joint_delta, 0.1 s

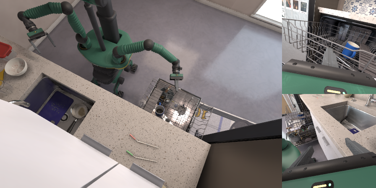R joints 22 -7 -26 101 54 102 66, 370 -244 994, 42 74 -52, 90 -40 16, 110. L joints 108 54 7 74 85 74 53, 169 825 760, 91 40 -14, 40 -92 0, 0. Torso joints 308. Base. Camera 753 722 2000, -32 -13 -94, -41 91 1

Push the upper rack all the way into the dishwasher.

R500500500500500500501500 L462480521543528450476500 B500500500
